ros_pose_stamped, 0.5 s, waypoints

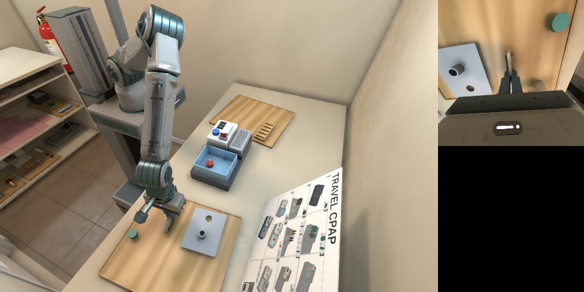R 457 -352 40, 1 0 -100, -100 -9 -1, 4. Base. Camera 749 -572 679, -32 63 -71, 90 43 -2
pose: {position: {x: 0.4568, y: -0.3519, z: 0.0403}, orientation: {x: -0.738, y: 0.675, z: -0.001, w: 0.003}}
gripper: {position: 0.0035}
base: {forward: 0.0000, left: 0.0000, turn_left: 0.000}

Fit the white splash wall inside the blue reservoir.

pose: {position: {x: 0.4583, y: -0.3501, z: 0.0692}, orientation: {x: -0.738, y: 0.674, z: -0.002, w: 0.004}}
gripper: {position: 0.0000}
